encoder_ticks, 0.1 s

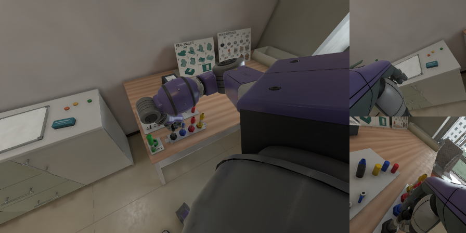R joints 81 54 -92 120 59 -115 170, 342 -284 102, 0 -1 -100, -21 -98 1, 16, tips 15 30 124, 24 61 125, 6 60 125, -10 44 55. L joints 96 60 -38 117 73 -106 44, 447 265 445, 0 0 -100, -100 0 0, 96, tips 15 12 123, 21 -106 124, 4 -106 125, -13 -107 122. Torso joints 497. Base. Head -45 50. Camera 103 -54 578, 45 -45 -77, -71 -71 0
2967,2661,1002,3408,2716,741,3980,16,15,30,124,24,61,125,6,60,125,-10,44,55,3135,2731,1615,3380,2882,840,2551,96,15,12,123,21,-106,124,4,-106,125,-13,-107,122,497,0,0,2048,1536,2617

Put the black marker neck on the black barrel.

2967,2662,1000,3410,2712,742,3975,1,15,39,121,22,56,123,6,55,123,-10,43,56,3135,2731,1615,3380,2882,840,2551,96,15,12,123,21,-106,124,4,-106,125,-13,-107,122,497,0,0,2048,1536,2617
